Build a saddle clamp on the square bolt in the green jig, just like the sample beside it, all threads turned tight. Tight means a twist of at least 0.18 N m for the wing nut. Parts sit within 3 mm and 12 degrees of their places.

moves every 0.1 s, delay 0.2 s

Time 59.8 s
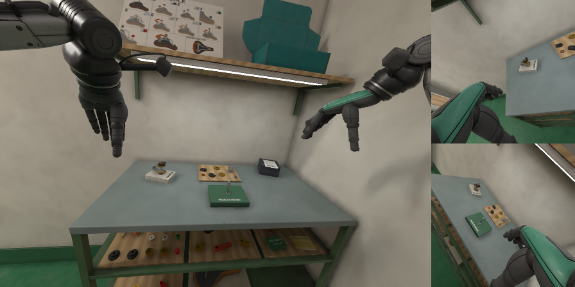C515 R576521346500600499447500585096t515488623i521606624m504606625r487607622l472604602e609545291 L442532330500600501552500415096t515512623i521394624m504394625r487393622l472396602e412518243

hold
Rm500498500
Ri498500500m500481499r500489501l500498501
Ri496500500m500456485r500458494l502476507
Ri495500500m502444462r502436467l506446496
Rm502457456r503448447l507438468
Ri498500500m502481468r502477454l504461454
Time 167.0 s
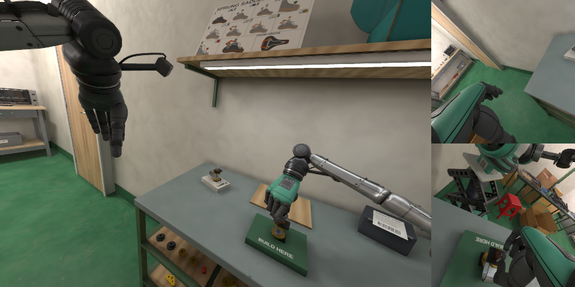C515 R556586342500600500414500449012t517528606i517565608m507543574r490540566l479539559e612555286 L442532330500600501552500415096t515512623i521394624m504394625r487393622l472396602e412518243

R501499500501559501500t501500500e511527457
R501499499500559501500
R501499499500560500500
R501499499501560500500
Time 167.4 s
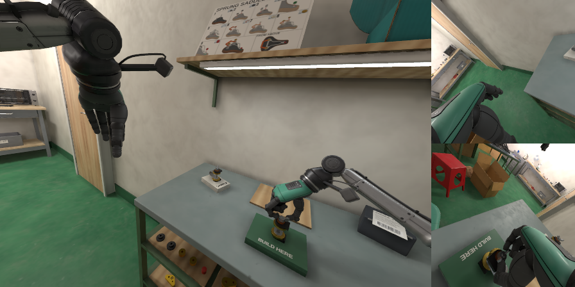C515 R557586342500600499406501535012t517528606i517566608m507543574r490540566l479539559e617567268 L442532330500600500552500415096t515512623i521394624m504394625r487393622l472396602e412518243

R501499498501559500500t502500500
R500499498501559500500e500502497
R499500499501559500500
R499500499501559500500t501501500
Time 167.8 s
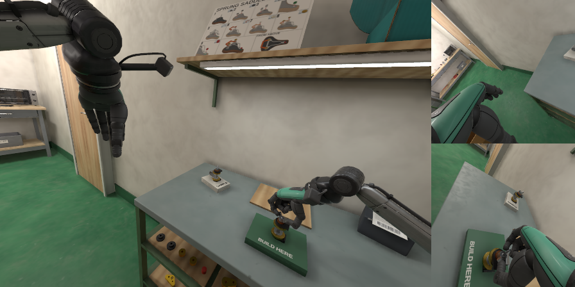C515 R558587341500600499468501595012t518528606i517566608m507543574r490540566l479539559e618570260 L442532330500600501552500415096t515512623i521394624m504394625r487393622l472396602e412518244

R499499499500558500500
R499499499500554500500i500500499
R499499500500549499500e488465548
R500499500500538498500
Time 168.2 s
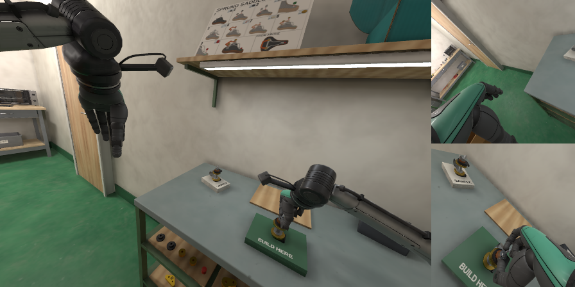C515 R557587341498600500549501587011t518528607i517566608m507543574r490540566l479539559e616561275 L442532330500600501552500415096t515512623i521394624m504394625r487393622l472396602e412518244

R499499499499520498500
R500498500499495499500
R501496500499467500500e513514470
R501493500500448500500t500500499i500500501
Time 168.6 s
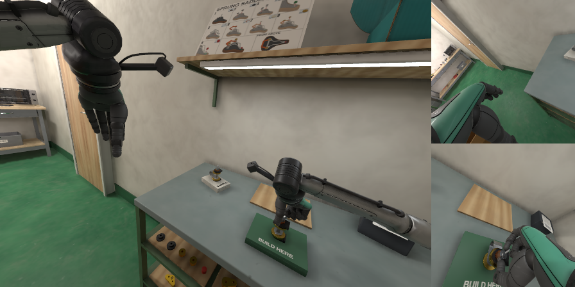C515 R558586341500600500572500569011t518528607i517566607m507543574r490540566l479539559e613555284 L442532330500600501552500415096t515512623i521394624m504394625r487393622l472396602e412518243

R501491500500441499500t499500500
R501491500500440499500
R501493501501440500500
R500495502501440501500
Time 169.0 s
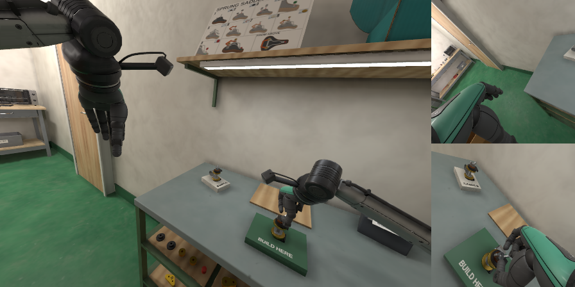C515 R558583341501600499499501600011t518529606i517566608m507543574r490540566l479539559e618565266 L442531330500600501552500415096t515512623i521394624m504394625r487393622l472396602e412518244

R499497502500440501500e499504501
R499498501500440500500
R499499501500440500500
R499499501500441501500
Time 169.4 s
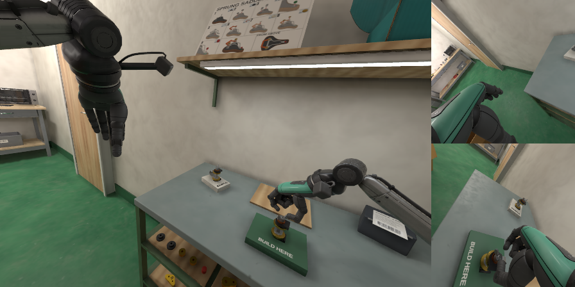C515 R557582341501600500422501562011t517529607i517566608m507543574r490540566l479539559e617568265 L442531330500600501552500415096t515512623i521394624m504394625r487393622l472396602e412518244

R499500500500441501500
R499500500500440500500e490469540
R499499500500440499500
R499500499500441499500
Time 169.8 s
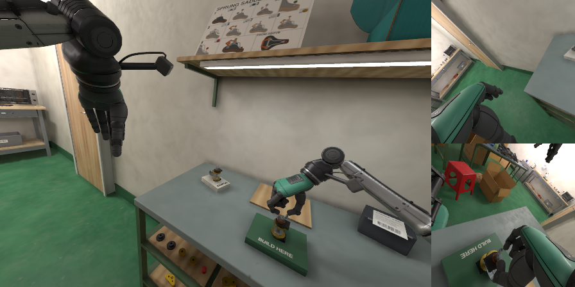C515 R557581341500600500401500490011t517529607i517566608m507543574r490540566l479539559e615563276 L442531330500600501552500415096t515512623i521394624m504394625r487393622l472396602e412518243

R499500499500441500500
R499504500500452500500
R499511500500475500500
R500513499500504500500
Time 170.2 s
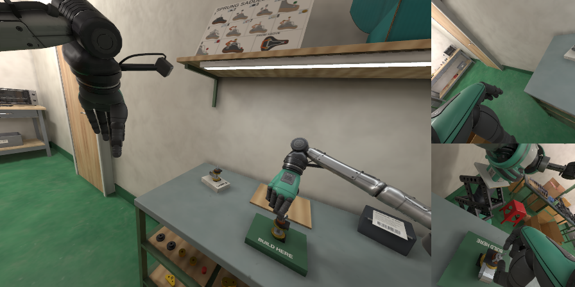C515 R556582342499600500449499414011t517529607i517566608m507543574r490540566l479539559e606547295 L442532330500600501552500415096t515512623i521394624m504394625r487393622l472396602e412518243

R501508500500534500500
R502504500500553500500e522528467
R502501500501559500500
R502499500501559500500
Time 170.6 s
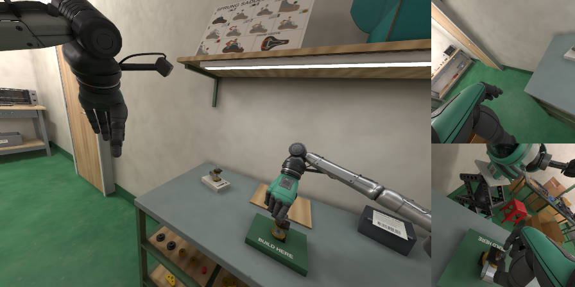C515 R556586342500600500421500438011t517529607i518566608m507543574r490540566l479539559e610553288 L442532330500600501552500415096t515512623i521394624m504394625r487393622l472396602e412518243

R500499500501560501500
R501499499501560501500e510525456
R501499499501560501500i500499499
R501499499501560501500
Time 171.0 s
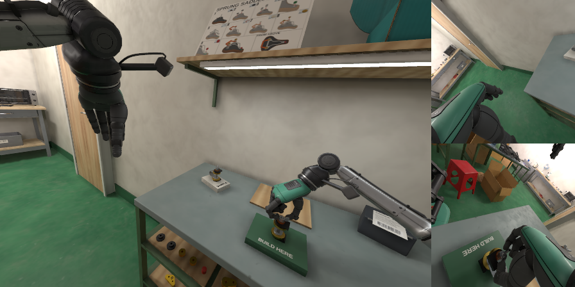C515 R557586342501600500401501511012t517528607i518566608m507543574r490540566l479539559e616563275 L442532330500600501552500415096t515512623i521394624m504394625r487393622l472396602e412518243

R501499499501560501500t502500499
R500499498501559500500
R499498498501559500500e499499505
R499498499501560500500t501500500
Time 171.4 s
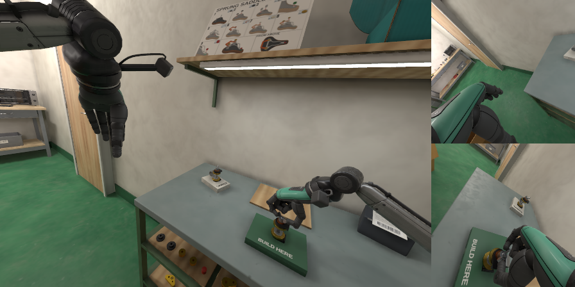C515 R558587341500600499455501589012t517528606i517566608m507543574r490540566l479539559e618569260 L442532330500600501552500415096t515512623i521394624m504394625r487393622l472396602e412518244

R499498499501560500500
R499498499501557500500
R499498500501552499500
R500498500500547499500e487464546
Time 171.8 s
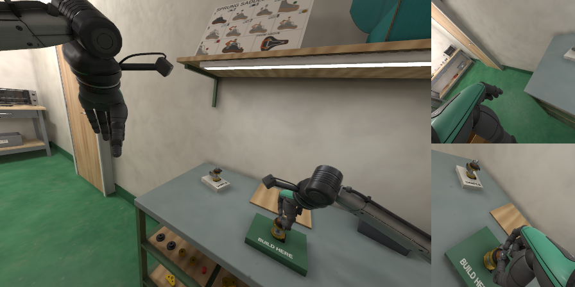C515 R558587341499600499539501592012t518528606i517566608m507543574r490540566l479539559e617563273 L442532330500600501552500415096t515512623i521394624m504394625r487393622l472396602e412518243

R500498500500531499500
R499498499500511499500
R500496500500483499500i500498499
R501493500500457499500
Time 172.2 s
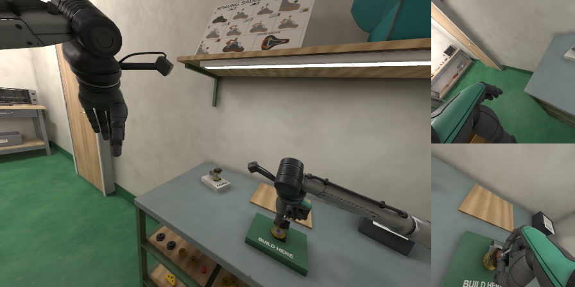C515 R558587340500600500575500566012t518528606i517566608m507543574r490540566l479539559e613553284 L442531330500600501552500415096t515512623i521394624m504394625r487393622l472396602e412518243

R501492500500444500500i500499500
R501492500500441500500t499500500i500501500e510528451
R500493501501440500500e505521460
R500493501501440500500
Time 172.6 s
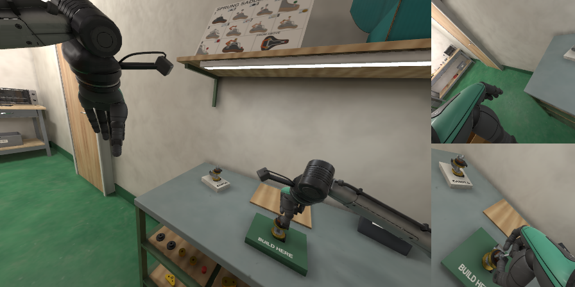C515 R557584341500600499512501599011t518528606i518565607m507543574r490540566l479539559e618564268 L442531330500600501552500415096t515512623i521394624m504394625r487393622l472396602e412518244

R500495501501441500500
R500497502500441500500
R500499501500440501500
R499499501500440501500
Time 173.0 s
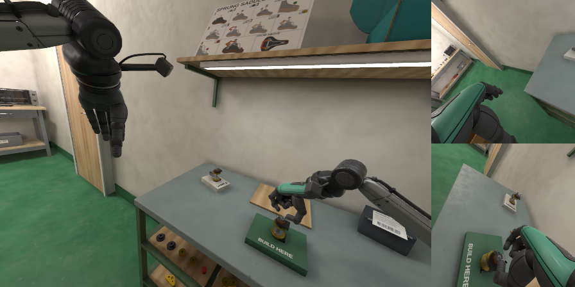C515 R557582341502600500431501572012t517528606i518566607m507543574r490540566l479539559e618569264 L442532330500600501552500415096t515512623i521394624m504394625r487393622l472396602e412518244

R499499501500441500500
R499500500500441500500e492471540
R499500500500440500500
R499500499500440500500
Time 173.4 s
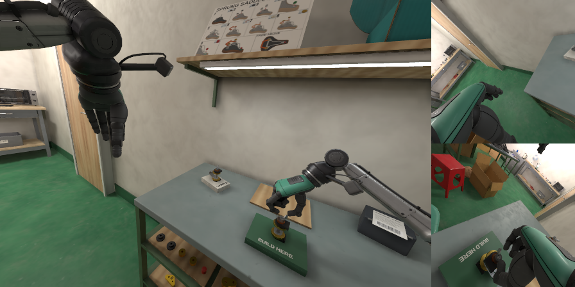C515 R557582342500600500400500492012t517528606i518566607m507543574r490540566l479539559e615562278 L442532330500600501552500415096t515512623i521394624m504394625r487393622l472396602e412518243

R499499499500441500500
R499500499500443499500
R499500500500461499500
R499500500500484500500
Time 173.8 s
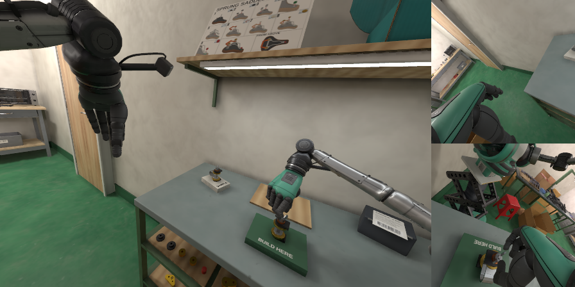C515 R557582341499600500434499425012t517528606i518566607m507543574r490540566l479539559e609551290 L442532330500600501552500415096t515512623i521394624m504394625r487393622l472396602e412518243

hold
hold
R501508500
R500515500500504499500
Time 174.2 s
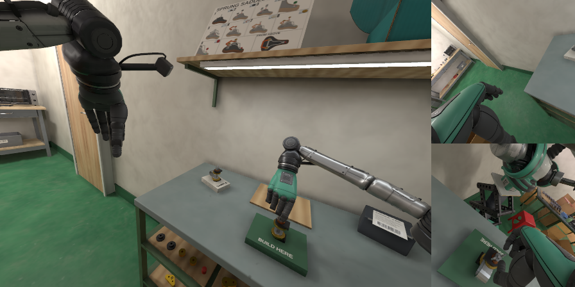C515 R556582341499600500455499411012t517528606i518566607m507543574r490540566l479539559e605546296 L442532330500600501552500415096t515512623i521394624m504394625r487393622l472396602e412518244

R500512500500523499500
R501505501500544500500
R502501500500554501500e521530465
R502500499500556501500
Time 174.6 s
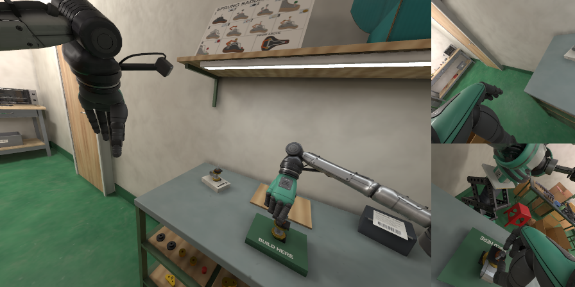C515 R557586342500600500428500431012t517528606i518566607m507543574r490540566l479539559e609551290 L442532330501600500552500415096t515512623i521394624m504394625r487393622l472396602e412518243

R502499500501556500500
R501499500501556500500i500500501e512528457
R501499500501557501500
R501500499500557501500t502501501
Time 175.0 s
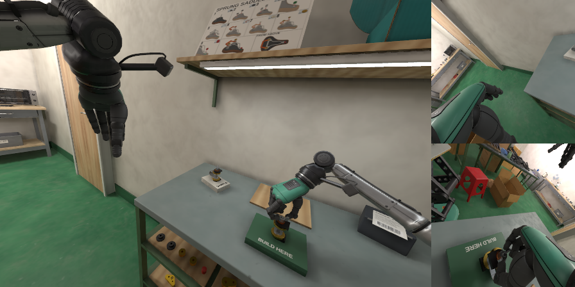C515 R557586342501600500400501507012t516528606i518566607m507543574r490540566l479539559e616564274 L442532330500600501552500415096t515512623i521394624m504394625r487393622l472396602e412518243

R501500499500556500500t502501500i499499500e505510468
R501500499500556500500
R500500499500556500500
R500500499501556500500
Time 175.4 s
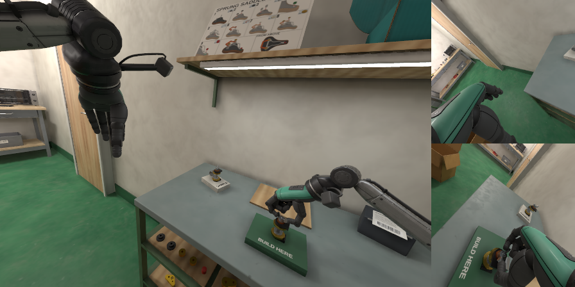C515 R558586342501600499439501579012t516528606i517566608m507543574r490540566l479539559e618569260 L442532330500600501552500415096t515512623i521394624m504394625r487393622l472396602e412518244

R500500499501557500500t504501500e498495520
R500500499500557501500
R500500499500557501500
R500500499500554499500t507501500
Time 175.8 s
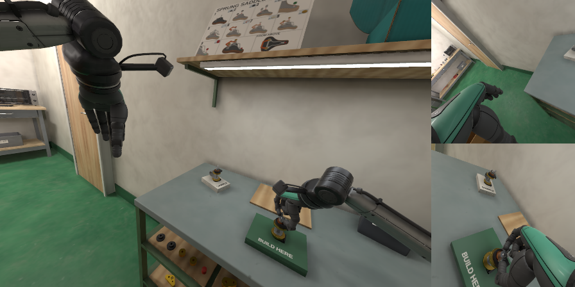C515 R558587341500600499517501599012t514528607i517566608m507543574r490540566l479539559e617567267 L442532330500600501552500415096t515512623i521394624m504394625r487393622l472396602e412518244

R501499500500535499500i500498499
R501499500500514499500t509501500
Rt511502500i499498499
Rt512502500
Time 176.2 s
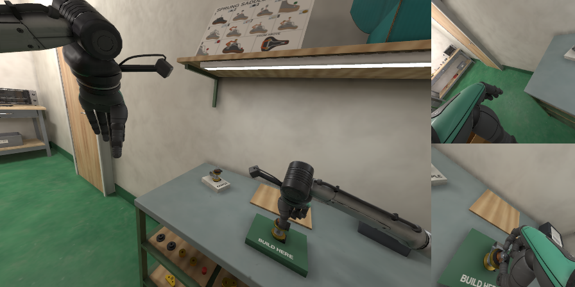C515 R558587341500600500562500578012t512528606i518566608m507543574r490540566l479539559e614559280 L442532330500600501552500415096t515512623i521394624m504394625r487393622l472396602e412518243

R501500499500503500500t513502500i498497499
R501500499500509500500t514503499
R501500499500515500500t514503499
R501500499500512500500t515503498i499498498
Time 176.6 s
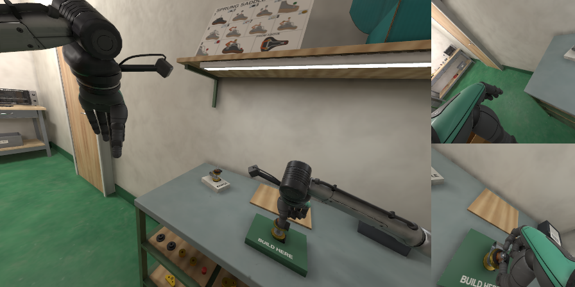C515 R558587341500600500566500575013t513527607i518566608m507543574r490540566l479539559e614558282 L442532330500600501552500415096t515512623i521394624m504394625r487393622l472396602e412518244

Rt515504498
Ri498498498
Rt515504498i498497498
hold
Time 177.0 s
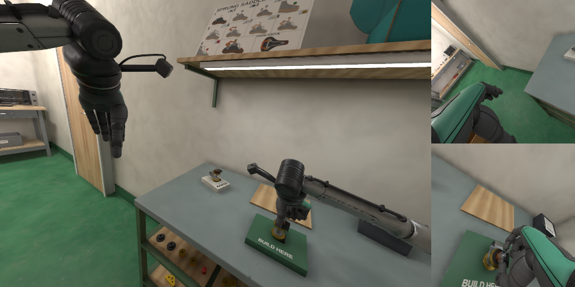C515 R558587341500600499572500569013t514527606i518566608m507543574r490540566l479539559e613556284 L442532330500600501552500415096t515512623i521394624m504394625r487393622l472396602e412518244

Rt515505498
hold
R500498500500491500500
R501497500500476500500t515504498i498499498e510512477
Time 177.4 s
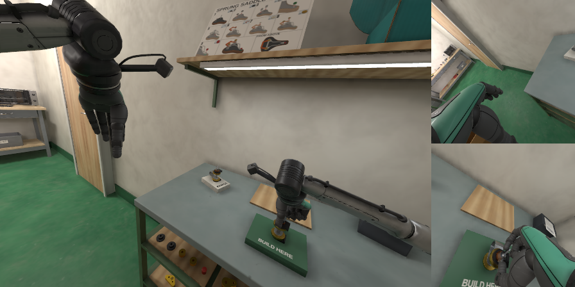C515 R558587341500600499572500570013t515527606i517566608m507543574r490540566l479539559e613556284 L442532330500600501552500415096t515512623i521394624m504394625r487393622l472396602e412518244

R501491500501475500500t514497500i497505498
R500483500501483499500t512490501i495513499
R501472501501491500500t512484506i493520508
R505466502500495500500t495485508i496515509
